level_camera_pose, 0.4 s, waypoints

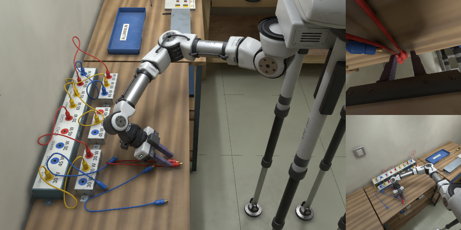R -22 965 801, 73 67 -10, 13 0 99, 33. Base. Camera 1804, -1 69 73, 100 1 0
R494741450573567490513500599033 B500500500

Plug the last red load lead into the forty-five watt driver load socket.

R496742450573568491512500599000
